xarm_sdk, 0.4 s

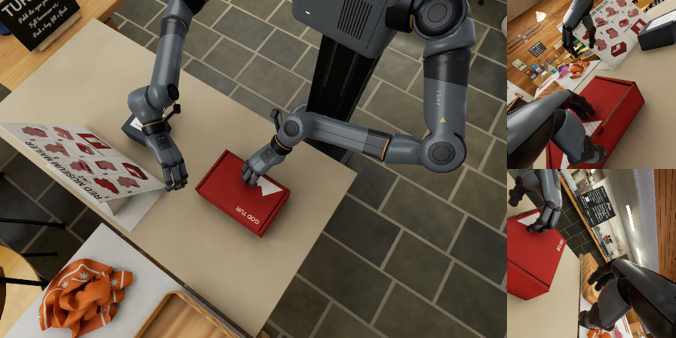R 677 -147 979, 47 16 -87, 21 94 29, 51, tips 17 17 124, 27 85 125, 6 83 125, -16 84 121. L 493 18 889, 10 -3 -99, -95 30 -10, 57, tips 17 -12 123, 27 -85 125, 6 -86 124, -15 -79 121. Base. Camera 752 246 1821, -26 -24 -93, -61 79 -4
right.set_servo_cartesian([677.3, -147.1, 978.7, 161.8, 24.0, 160.0])
right.set_gripper_position(447)
right.move_thumb(16.6, 17.2, 124.0)
right.move_index(27.0, 85.0, 124.8)
right.move_middle(5.6, 83.4, 124.8)
right.move_ring(-15.9, 83.8, 121.3)
left.set_servo_cartesian([492.7, 17.6, 888.7, -174.0, 0.3, -107.6])
left.set_gripper_position(507)
left.move_thumb(17.3, -11.5, 123.2)
left.move_index(27.0, -84.5, 124.6)
left.move_middle(5.6, -86.0, 124.3)
left.move_ring(-15.5, -79.2, 121.0)
base.move(0.0, 0.0, 0.0)

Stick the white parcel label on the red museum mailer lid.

right.set_servo_cartesian([613.5, -228.4, 971.1, 146.3, 20.3, 140.4])
right.set_gripper_position(231)
right.move_thumb(16.7, 26.0, 123.9)
right.move_index(25.5, 67.5, 125.1)
right.move_middle(5.6, 67.7, 124.9)
right.move_ring(-14.6, 68.3, 121.3)
left.set_servo_cartesian([524.0, 52.7, 926.0, -176.1, 0.2, -113.7])
left.set_gripper_position(282)
left.move_thumb(16.8, -24.6, 123.2)
left.move_index(25.8, -70.6, 124.6)
left.move_middle(5.6, -71.1, 124.5)
left.move_ring(-14.3, -65.5, 121.0)
